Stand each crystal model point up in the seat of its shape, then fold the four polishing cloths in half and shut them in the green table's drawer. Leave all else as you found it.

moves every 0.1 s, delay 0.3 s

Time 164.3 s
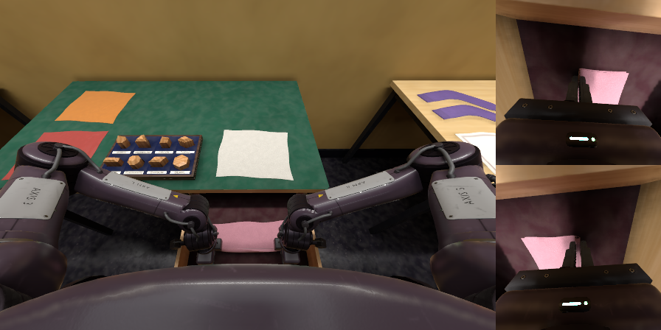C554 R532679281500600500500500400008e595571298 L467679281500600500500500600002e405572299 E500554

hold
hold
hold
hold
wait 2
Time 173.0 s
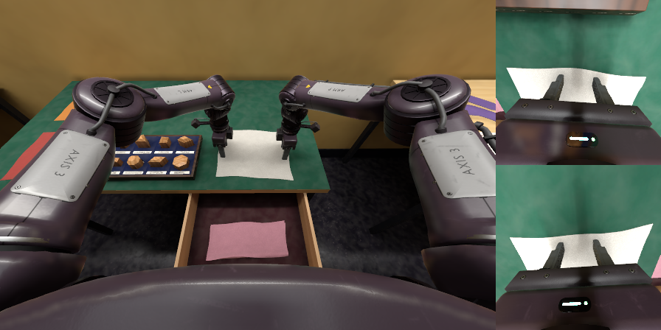C554 R538647370500600499494500400055e571547310 L474647374500600500506500600055e441549312 E500554

L499502498500500500490
R500501498500500500491 L499502497500500500490
hold
R500502498
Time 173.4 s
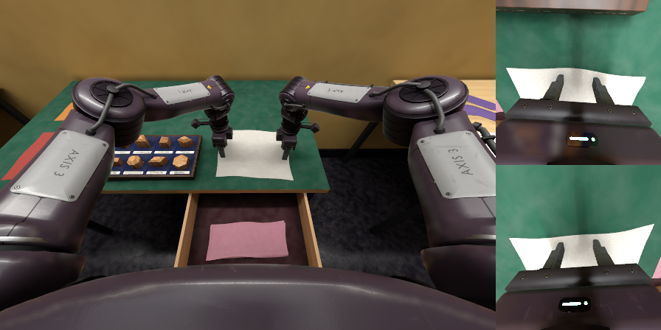C554 R538647371500600500494500400055e571548310 L474647374500600500506500600055e441549312 E500554

hold
hold
hold
R500501498500500500494 L499502498499500500495
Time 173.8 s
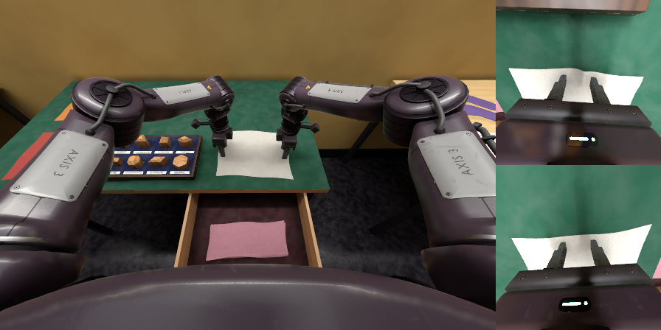C554 R538647371500600500494500400047e571548310 L474647374500600500506500600046e441549312 E500554

hold
R500502499
hold
hold
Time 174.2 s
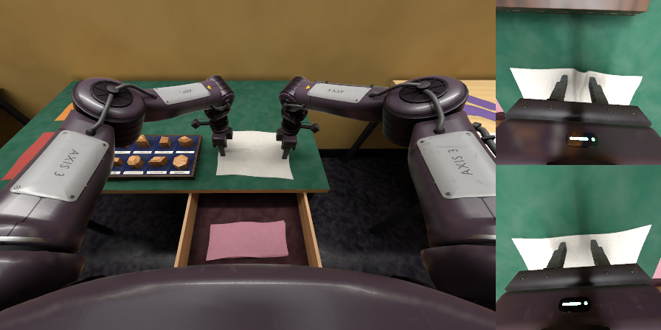C554 R538647371500600500494500400046e571548310 L474647374500600500506500600041e441550312 E500554

R500501498
R500501498500500500492 L499502498500500500492
R500502498
hold
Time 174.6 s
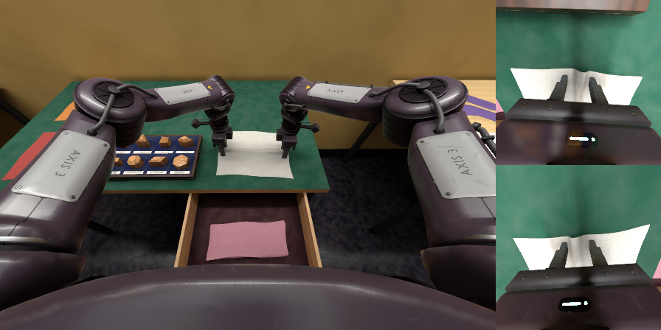C554 R538647371500600500494500400041e571548310 L474647374500600500506500600041e441550312 E500554

hold
hold
R500501499
R500501499500500500493 L500502498500500500493
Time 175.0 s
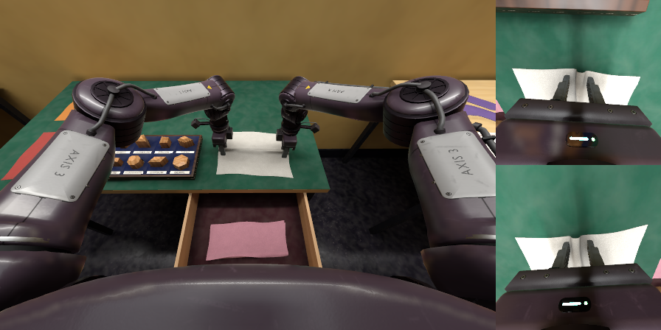C554 R538647371500600500494500400033e571548310 L474647374500600500506500600033e441550312 E500554

hold
R500502498
hold
hold
R500501498
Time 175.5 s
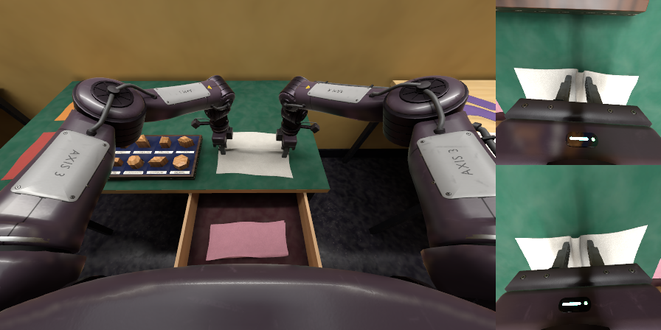C554 R538647371500600500494500400030e571548310 L474647374500600500506500600026e441550312 E500554

R500501498500500500493 L499502497500500500493
hold
hold
R500502499 L499502498499500500504
hold
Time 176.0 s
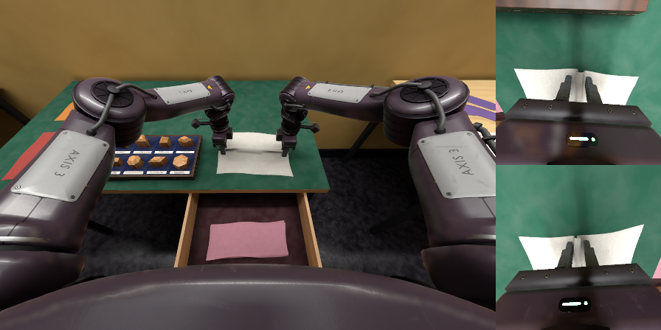C554 R538647371500600500494500400020e571548310 L474647374500600500506500600026e441549312 E500554

R500501499
R500501499500500500493 L500502498500500500493
hold
R500502499
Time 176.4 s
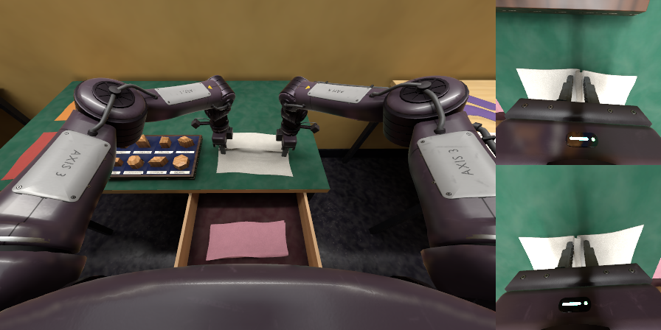C554 R538647371500600500494500400020e571548310 L474647374500600500506500600019e441550312 E500554

L499502498
hold
hold
R500501499500500500495 L499502498500500500495
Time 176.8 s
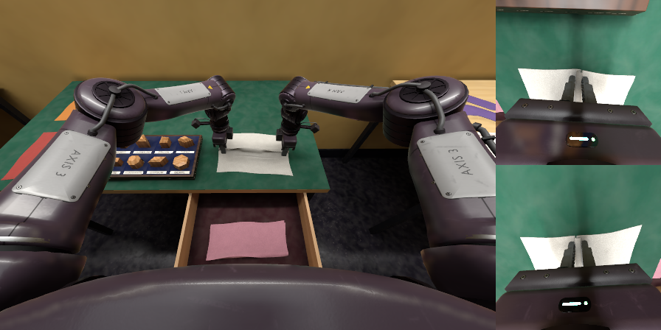C554 R538647371500600500494500400013e571548310 L474647374500600500506500600013e441550312 E500554

hold
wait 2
R501502498500500500495 L499502498500500500495
hold
R501501498500500500495
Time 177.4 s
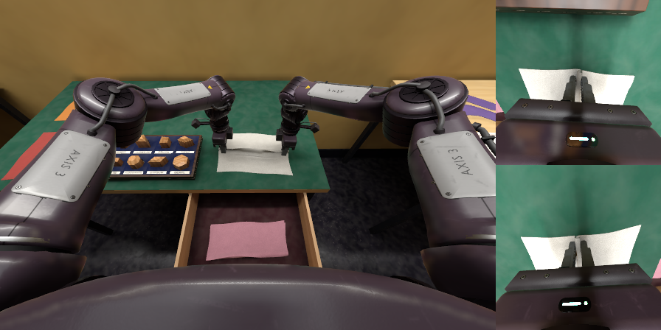C554 R538647371500600500494500400010e571548310 L474647374500600500506500600010e441550312 E500554

R501501498500500500495
hold
hold
hold
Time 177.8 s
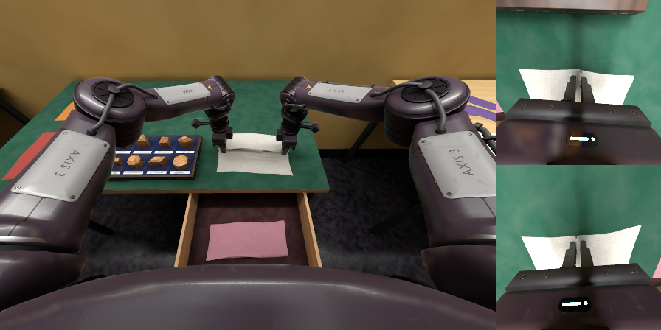C554 R538647371500600500494500400008e571548310 L474647374500600500506500600008e441550312 E500554

hold
R500502498
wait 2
R501499498 L499499498499499499500
R501496498499500500500 L499496498
R500491498 L499492498500499500500
R500486498 L499487497
R500483497 L500482496
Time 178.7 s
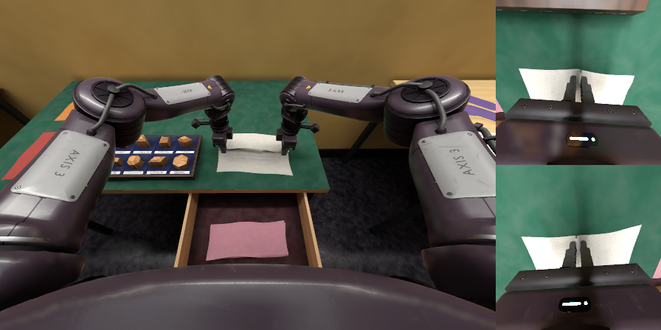C554 R538647371500600500494500400008e572547310 L474647374500600500506500600008e441549312 E500554

R500480496 L500480496
R500477496 L499478496
R500476496 L499476495
R500474495 L499473494
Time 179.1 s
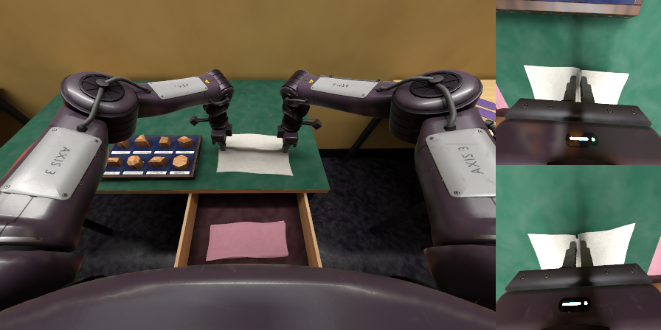C554 R538642370500600500494500400008e573545309 L474642374500600500505500600008e439546311 E500554

R499472493 L499472493
R499472493 L499472493
R500472494e497481497 L499473493
R500473493e495478496 L500474493e501481496
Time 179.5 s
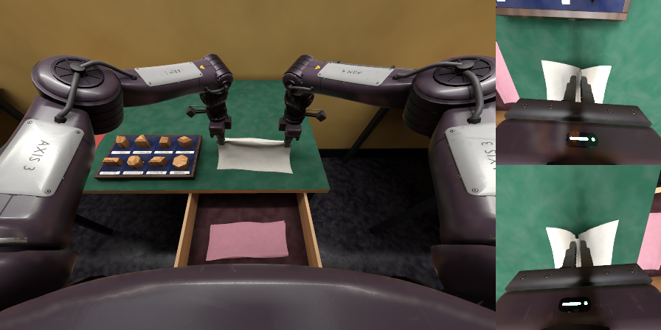C555 R538631369500600500494500400008e575539308 L474631372500600500505500600008e436540311 E500554

R499474491e498481495 L499475491e502479495
R499479487500499500500e501484494 L498478486e495483494
R498483482e504484493 L498483480e489485493
R497490474499499500500e510489492 L496489473499499500500e483486492
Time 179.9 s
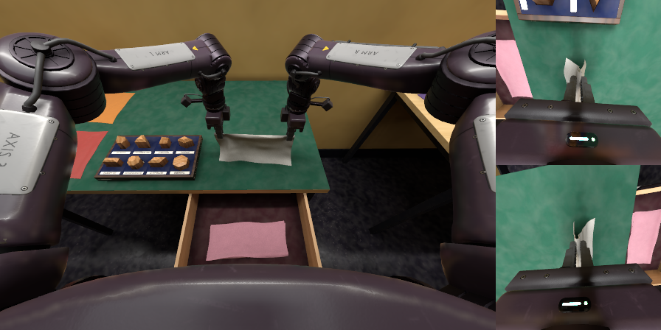C554 R538619367500600500494500400008e577530305 L474620370500600500505500600008e433532309 E500554

R496495468 L495494467e478490491
R496497466500499500500 L495498463500499500500e475495490
R495499464500498500500 L495500460e475498490
R495499463e512496492 L494500460499499500500e477499490
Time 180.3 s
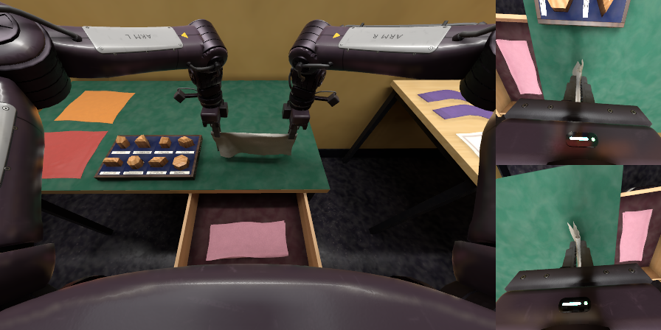C554 R537612359500600500495500400008e581523301 L473612362500600500504500600008e427524305 E500554

R495500463499499500500e508490491 L494499461499498500500e481494489
R495500464499499500500e507492492 L495500461e484490487
R495501464500499500500e508497493 L495501460500499500500e484494488
R495502466500498500500 L495502463499499500500e484500491
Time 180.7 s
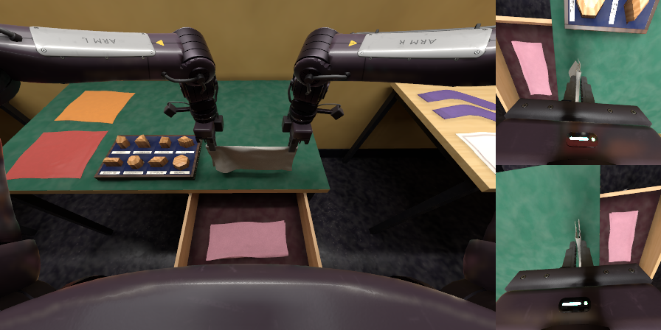C554 R535611344500600500497500400008e589521297 L471612345500600500503500600008e415522300 E500554

R495505469 L496505467499499500500e487503494
R497512477 L497512475
R498519484 L498519482
R499526490 L499526489
